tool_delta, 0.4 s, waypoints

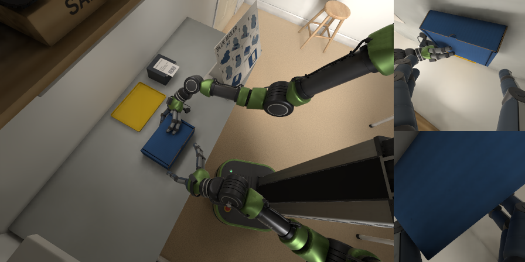R -73 766 330, -35 42 -83, 58 -60 -55, 70, tips 0 -42 146, 12 52 147, -12 38 147. L 12 677 157, -43 52 74, -69 34 -64, 126, tips 0 75 146, 12 -73 146, -12 -73 146. Base. Camera 1617, 8 92 38, 100 -9 0

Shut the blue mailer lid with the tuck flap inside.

R493516538479518487501t500497500i500492500m500505500 L486548490486526473500t500500500i500500500m500499500 B500500500
